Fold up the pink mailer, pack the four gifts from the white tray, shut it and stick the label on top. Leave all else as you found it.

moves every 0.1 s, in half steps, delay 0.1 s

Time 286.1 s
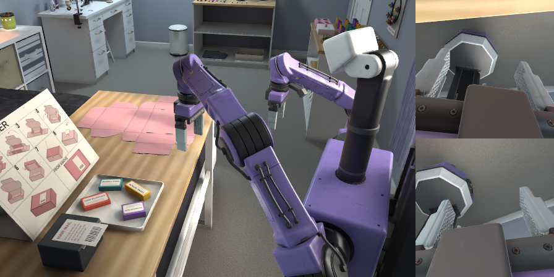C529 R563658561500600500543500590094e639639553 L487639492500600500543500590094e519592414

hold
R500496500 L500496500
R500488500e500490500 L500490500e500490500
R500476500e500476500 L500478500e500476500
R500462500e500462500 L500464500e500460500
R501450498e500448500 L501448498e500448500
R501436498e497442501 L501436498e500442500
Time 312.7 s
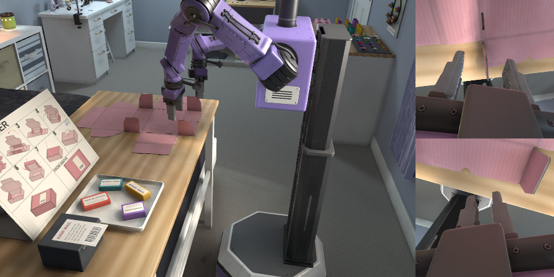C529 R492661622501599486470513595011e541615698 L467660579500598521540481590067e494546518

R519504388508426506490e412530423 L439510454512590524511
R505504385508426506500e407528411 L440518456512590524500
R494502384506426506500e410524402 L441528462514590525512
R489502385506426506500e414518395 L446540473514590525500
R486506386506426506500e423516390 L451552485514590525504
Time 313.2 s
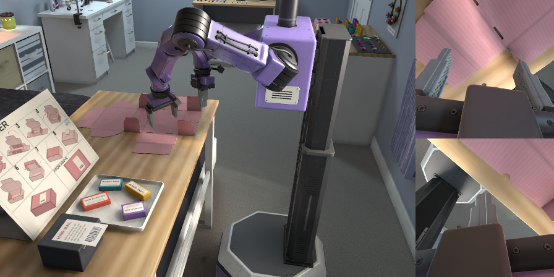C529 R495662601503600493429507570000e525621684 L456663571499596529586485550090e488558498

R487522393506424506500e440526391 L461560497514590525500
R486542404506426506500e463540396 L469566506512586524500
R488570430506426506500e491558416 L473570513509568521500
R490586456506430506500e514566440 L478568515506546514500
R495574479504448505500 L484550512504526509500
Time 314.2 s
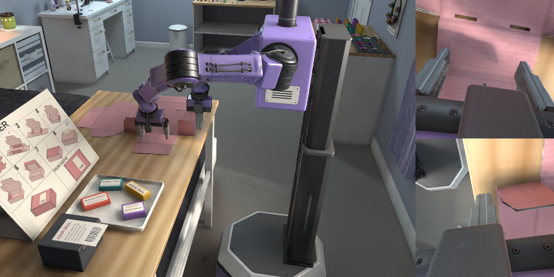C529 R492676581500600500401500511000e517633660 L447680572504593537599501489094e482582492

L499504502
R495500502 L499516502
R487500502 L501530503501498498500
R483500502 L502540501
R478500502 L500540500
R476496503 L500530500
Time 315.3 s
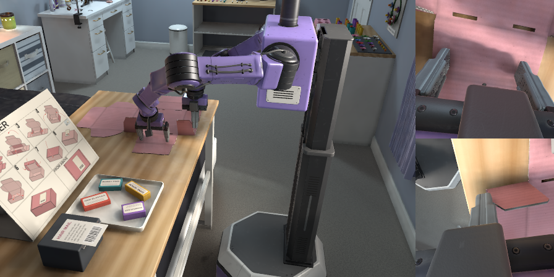C529 R487674581501600500401501510000e516631659 L447684572504593537599500490094e481585494

R448474508e487484495
R443476508e489488492
R438482510
R434486510501500503500
R431496511501500507500
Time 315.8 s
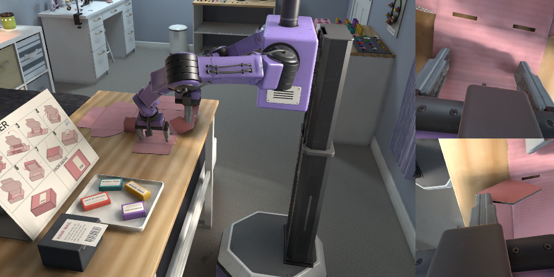C529 R480668582501600500401501510000e513628657 L447684572504593537599500490094e481586494

R429504510501500512500
R431514511503502524500e506514492
R436520509503502536500e514526499
R445522509506502544500e520532504
R455522508508500549500e523530512
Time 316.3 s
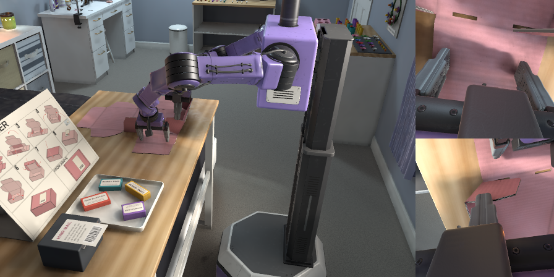C529 R469666583491600501401491511000e512627656 L447684572504593537599500490094e481585494

R465524506507500551500e525530516
R472526505507500554500e525526520 L501522498
R479526505506500553500e527526521 L499506493
R485526503507500551500e525522520 L493488487498500499500
R492524502507500551500e524520519 L464478492488500501500
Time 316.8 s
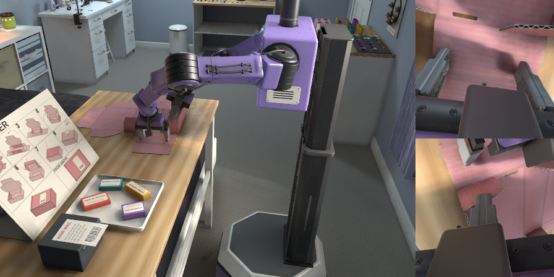C529 R462667584458590504410457510000e515631658 L447684572504593537599500490094e481585494

R499522502507500547500e520516518 L429472501478500502500
R502522501504500534500e516512513 L400468517470500505500
L386474527464500503500
R501524503 L386478539464500503500
L396480553464500503500
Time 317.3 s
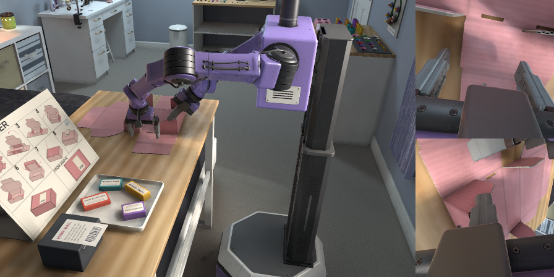C529 R461667584432573507427432509000e519634661 L436680573503597525599500490094e479584503

L429486578464500503500
L461492595466500504500
L486496581475500505500
L497500553
hold
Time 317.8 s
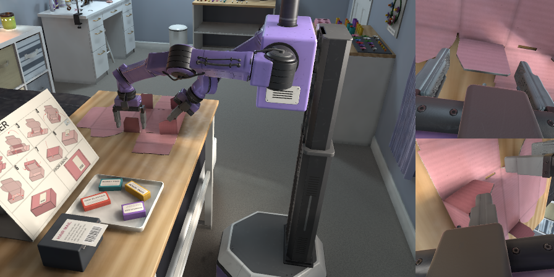C529 R461667584431573507428431509000e519634661 L423677585501600503599499489094e480591532

L497502505497500501500
hold
L497502501
hold
hold
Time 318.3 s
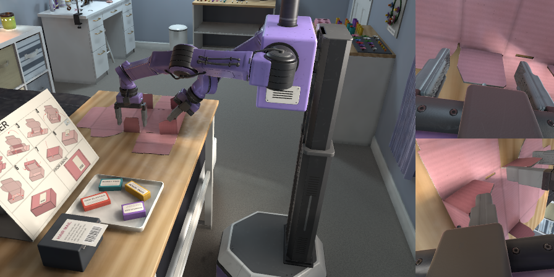C529 R461667584431572507428431509000e519634661 L423676588500600500599500490094e481592536

hold
L496504500
L494506499
hold
hold
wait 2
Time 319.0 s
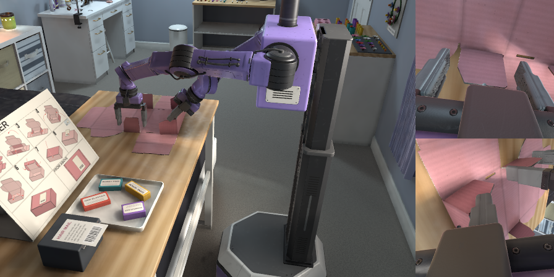C529 R461667584431572507428431508000e519634661 L423677588500600500599500490094e481593537

L506502501
L515502501
L523500499e492478477
L526498498e493474476
L524492497e494474474
L522484498
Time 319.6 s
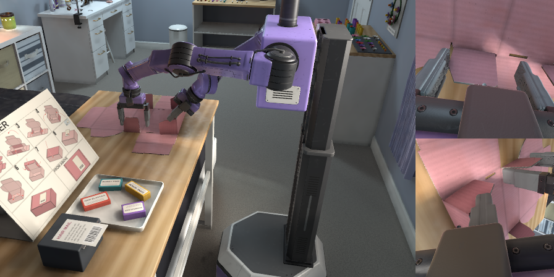C529 R461667584431572507428431508000e519634661 L426676588500600500599500490094e481590534

L526478498
L533474497
L543472496499500497500
L550474495
L557480494
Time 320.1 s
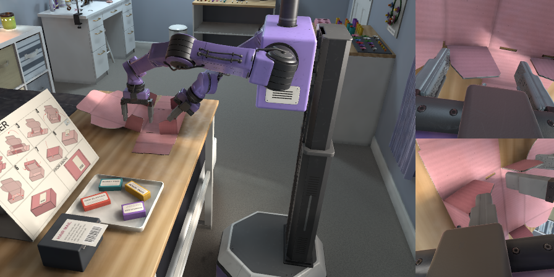C529 R461668584432573507428431508000e519634661 L430671587498600500599502490094e480582529

L560486494
L562494495
L563500493
L560506494e503478481
L556512494499500493492e502486483
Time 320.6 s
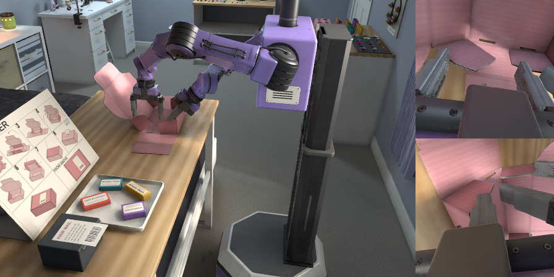C529 R461667584431572507428431508000e519634661 L440667586497600500599503490094e481573525

L544516494
L531520496498500495490
L520524497
L510526498499500497492
L505528498
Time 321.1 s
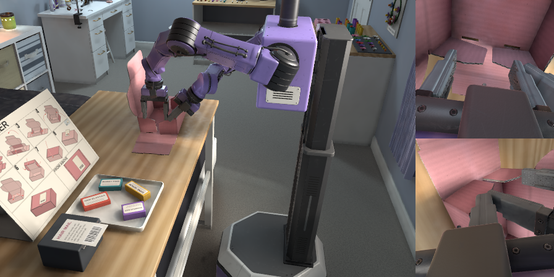C529 R461667584431572507428431508000e519634661 L448668586498600500599502490068e482570523

L500528500499500497492
hold
hold
L493524501
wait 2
R534488509
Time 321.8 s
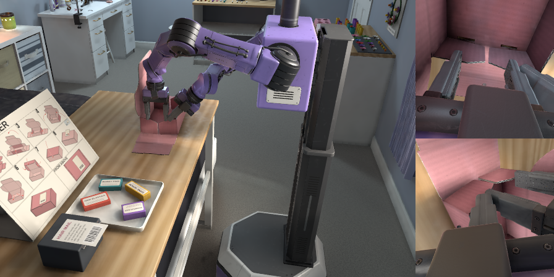C529 R461667584431572507428431508000e519634661 L449669586499600500599501490062e482570523

R566458524e522510523
R586444564497510489500e541512551
R577438607490522488500e557508576
R559454640483540484500e568502589
R546470659477554479500e576494595 L494524499501502498506
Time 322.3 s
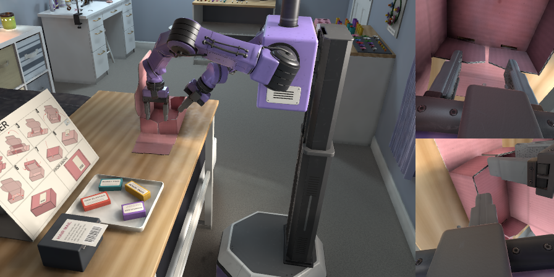C529 R473660593435575509426434514000e523635667 L449669586499600500600501490061e482570523

R536480669474564477500e580484597 L494522499
R526486675470570475500e581468598 L496522500
R507496676470572475500e579454594
R490502676471574473500e571430597 L496522500499500497500
R474508675471574473500e561412589
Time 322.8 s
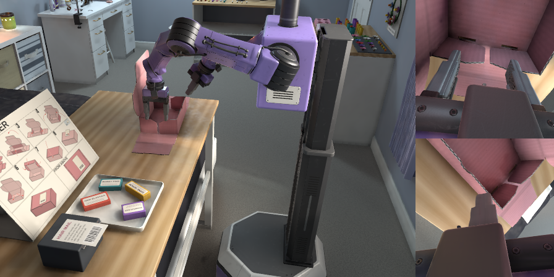C529 R479656624452586517432451554000e538632686 L449668586498600500599502490066e482570523

R465510676471574473500e554400581
R460512676470572475500e550402568
R457512674469572477500
R458512672469572477500
R457516670469572477500e520450522
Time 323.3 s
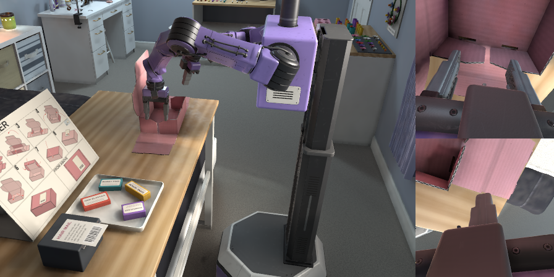C529 R473658657476596517459474588000e548615701 L448668586498600500600502490066e482569523

R455534660469572477500e500470509
R453560643469570477500e484496496
R455600605475562480500e469526481
R459626564480548482500e463544471
R471610530488532489500
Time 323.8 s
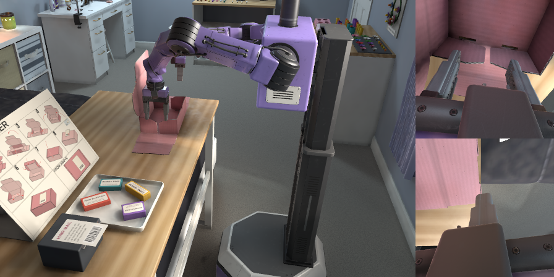C529 R465667684496600504501496600000e548611702 L448668586498600500600502490066e482569523

R482574508
R490536502
hold
hold
hold
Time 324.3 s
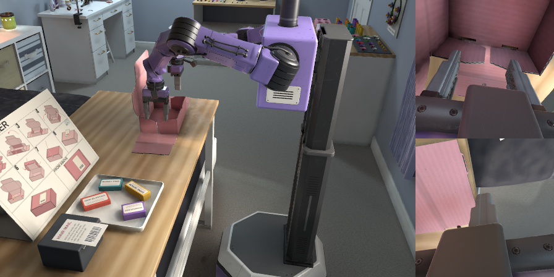C529 R462678686500600500511500599000e544616699 L448668586498600500600502490066e482569523

hold
hold
hold
R491508500
hold
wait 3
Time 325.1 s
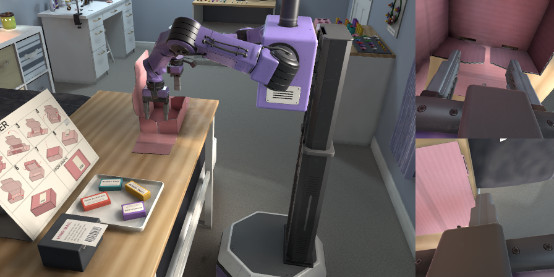C529 R462679686500600500511500599000e544616699 L448668586498600500600502490066e482569523

R496526500 L500522500499502497506
R496546498 L503520499
R496548498499498497500
hold
hold
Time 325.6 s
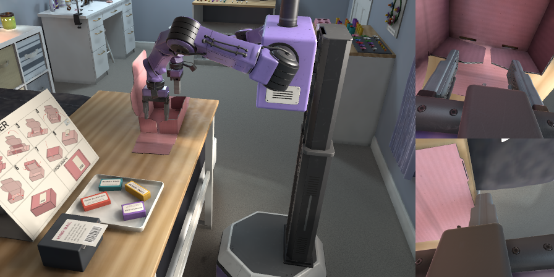C529 R462684686500600500511500599000e543617698 L448668586497600500599503490071e482569523

R497506501500500500500
hold
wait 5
R500500500
hold
hold
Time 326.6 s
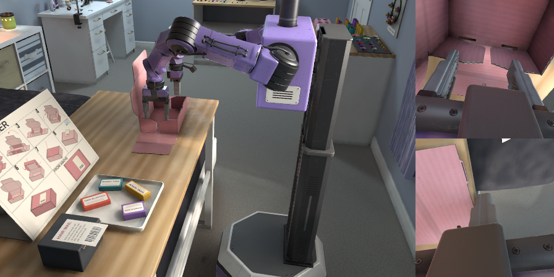C529 R462685686500600500510500599000e543618698 L448668586498600500599502490071e482569523

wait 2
R496508498 L504522497
R494514494 L505522498
R493514487
R494510481
R496498482493500501500
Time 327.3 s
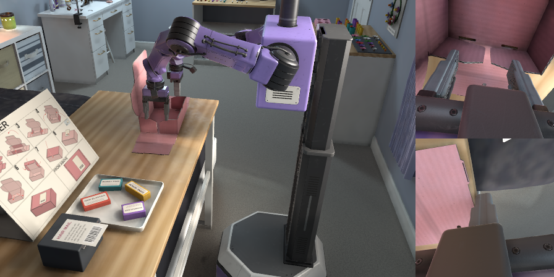C529 R461686685500600500510500599000e543618697 L449668586498600500599502490070e482569523

R496490486487500502500e504504500
R496476491478500504500
R496464491469500504500
R494450481461500504500 L505522498501500498500
R495442472457498504500e510476515
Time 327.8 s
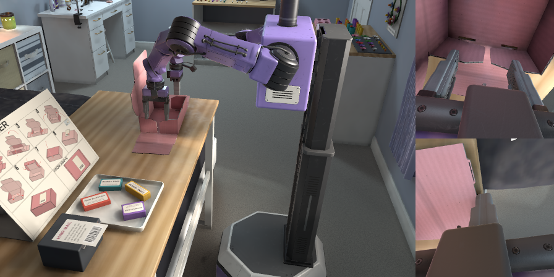C529 R461683683499600492510508599000e544618698 L449668586498600500599502490070e482569523

R492438460452498506500 L504522497
R492442452449498507512
R490454442445500505500
R489472433444500506520e504498502
R489496428444500506500
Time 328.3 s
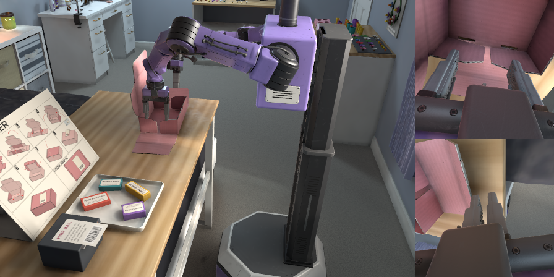C529 R461672677496593463509537592011e546614700 L449668586498600500599502490071e482569522

R489520428444500506517
R490544434445500505500
R492558439448500504515
R491552441462500503500
R490534438
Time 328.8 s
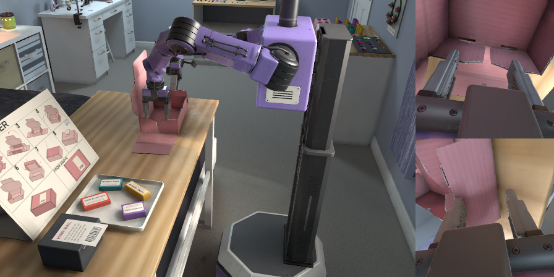C529 R459675665494574433507568573060e545619698 L449668586498600500599502490071e482569522

R492516448 L504522497
R494502460
R496496473500500500500
R497486480500500500503
R496476486502500501500
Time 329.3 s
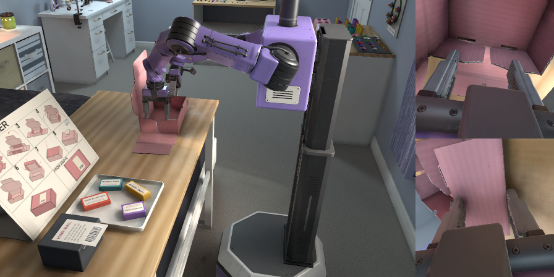C529 R458678657493567426507574567061e543622696 L449668586498600500599502490070e482569522

R496466486504500500500
R496460482507500499500
R494456474510500498500
R493456462513500498500
R492458451517500498500e492484502
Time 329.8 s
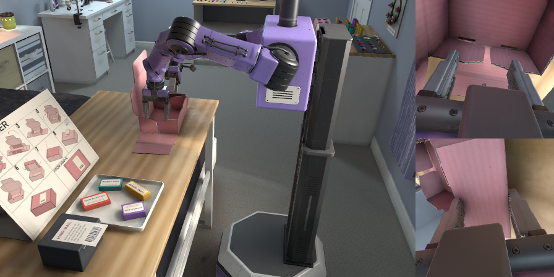C529 R458673654493569428507572569063e544619698 L449668586498600500599502490070e482569522

R492472443517500498500e486492497
R490488438519500499495
R491502445527500496500
R492512455536500497491
R494522469544500494500
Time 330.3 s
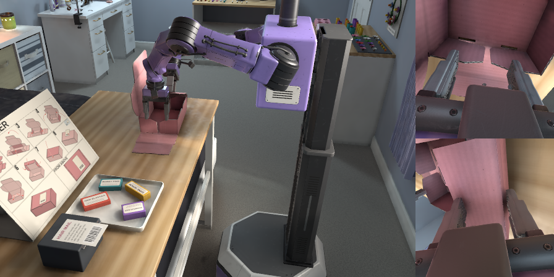C529 R457668644493577437508563577059e542617697 L449668586498600500599502490071e482569522

R494534481548500494492
R496538491545500497500e468498483
R495536497540502501497
R495532502534502505500
R495530502530504507500
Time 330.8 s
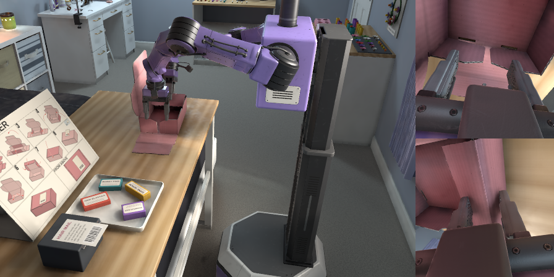C529 R457672640495592461509539592040e535615695 L449668586498600500599502490071e482569522

R492528502528504511500
R493528505530506516500
R492528507530504521500
R491526509531504523497
R491520509531504523500e504510497
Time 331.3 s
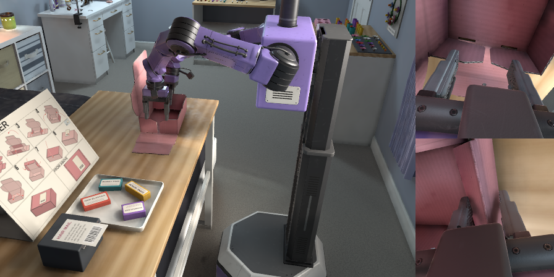C529 R456677640487597480510521597040e534615694 L449668586498600500599502490071e482569522

R490514510531504523500
R490510510531502523500
R489508512531502523496
R490506515529500522500
R490502515526500523496
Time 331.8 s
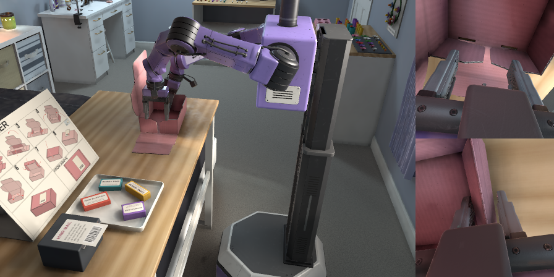C529 R455679641472596499510504599035e535616694 L449668586498600501600502490071e482569522

R489500517526500523500
R489498517525500525496
R486498517521498532500
R485498519519496537500
R486498517513496532500e526510511
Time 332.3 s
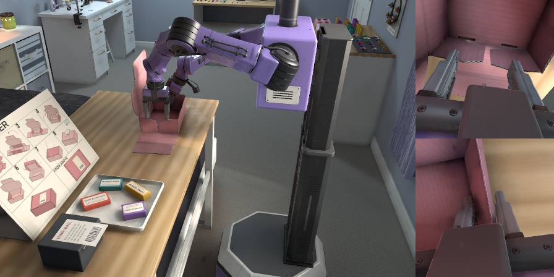C529 R453679643457589513510490599031e535616694 L449668586498600501600502490071e482569522

R491500513509498521490
hold
R494504508
hold
hold
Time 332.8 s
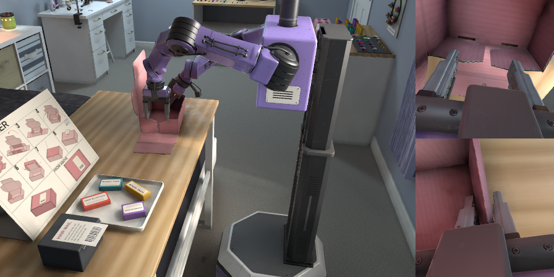C529 R452678644445582516509487599025e539618695 L449668586498600500600502490071e482569522

hold
R494506506502502501490
hold
R495506504502502501490
hold
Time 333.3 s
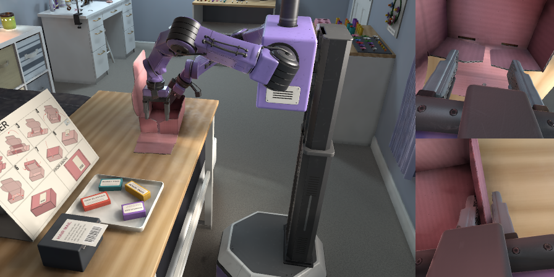C529 R452678644444582515509488599021e539617696 L449668586498600500600502490071e482569522

R494506506
R496510507
R495520509504504500506
R496538507
R496546507
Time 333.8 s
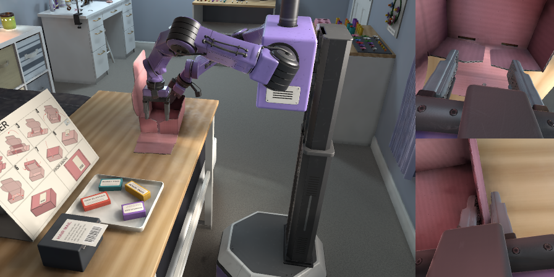C529 R452679644444582515509488599019e539617696 L449668586498600500600502490071e482569522

R497546505
R495536504504502497500
hold
hold
hold
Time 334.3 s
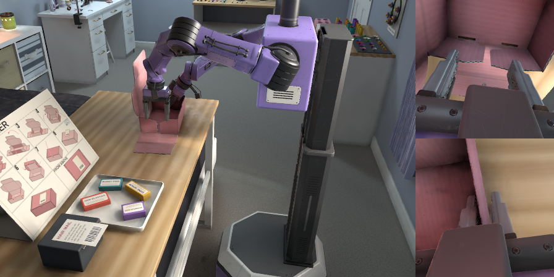C529 R452681645445582516509487599020e539618695 L449668586498600501600502490071e482569522

R494528503
hold
hold
hold
hold
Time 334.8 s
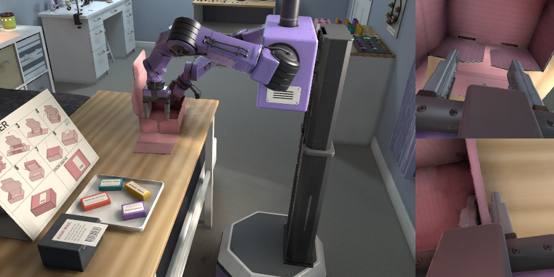C529 R452681645445582517510487599020e538618695 L449668586498600501600502490071e482569522

hold
hold
hold
hold
hold
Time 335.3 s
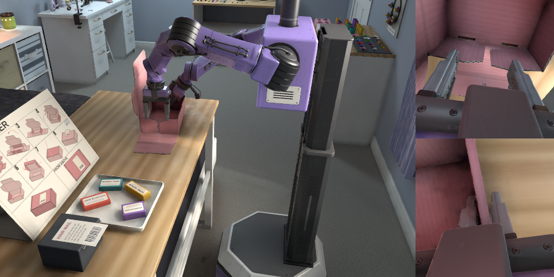C529 R452681645446582517510487599020e538618695 L449668586498600501600502490071e482569522

hold
hold
hold
hold
hold
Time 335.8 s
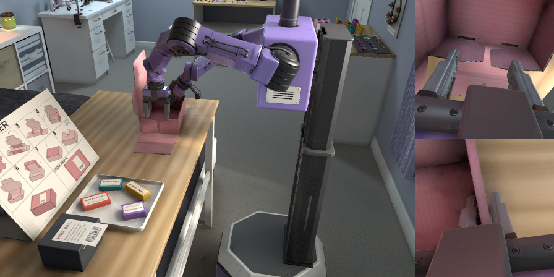C529 R452681645446582517510486599020e538618695 L449668586498600501600502490071e482569522

hold
hold
hold
hold
hold
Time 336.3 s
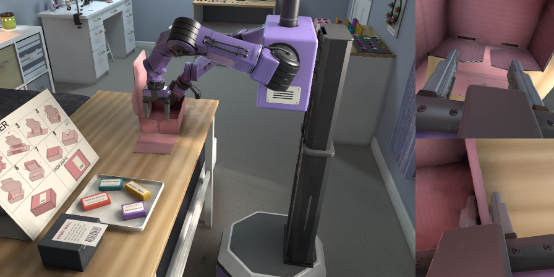C529 R452681645446582517510486599020e538618695 L449668586498600501600502490071e482569522

hold
hold
hold
hold
hold
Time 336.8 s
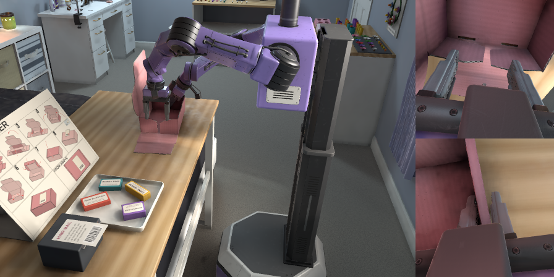C529 R452681645446582517510486599020e538618695 L449668585498600500600502490071e482569522

hold
hold
hold
hold
hold
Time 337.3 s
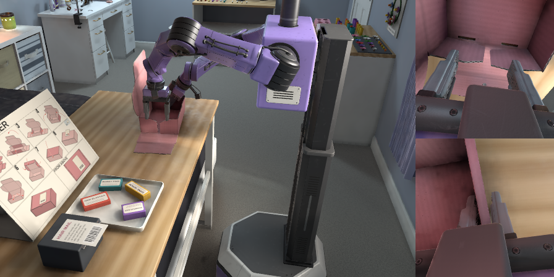C529 R452681645446582517510486599020e538618695 L449668585498600500600502490071e482569522

hold
hold
R494506503503496504490
R495492504503492504500
R496488503503490504500
R495488504505494503491
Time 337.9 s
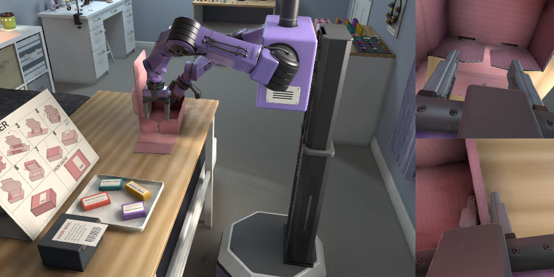C529 R452681645445583515508488599018e539618695 L449668585499600500600501490071e482569522

R495494504505496503491
R494506506505498503493
R497520505
R499532506505498503505e505516496
R500536504e506520494
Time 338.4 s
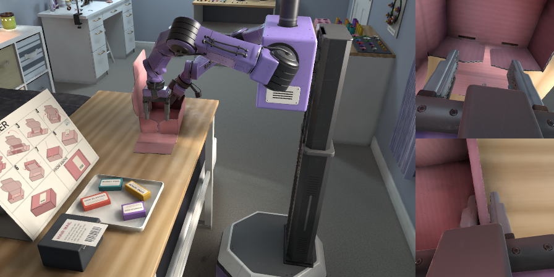C529 R452681645445583513506488599017e539617696 L449668585498600500600502490071e482569522

R500534504
R502534505
hold
hold
R500534504
hold
R502534505
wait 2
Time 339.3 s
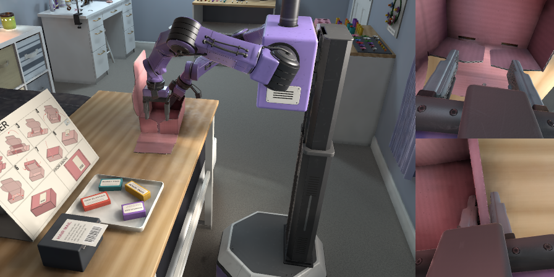C529 R452681645445582513506488599018e540618696 L449668585498600500599502490071e482569522

R502534505505500503508
R501536507
R501538507
R501540507
hold
hold
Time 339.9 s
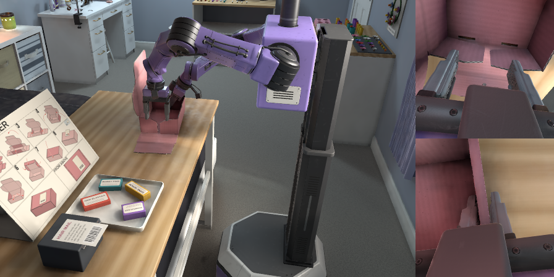C529 R452682645445583513505488599019e540618696 L449668585498600501600502490071e482569522

hold
hold
R499538506503502506490
hold
hold
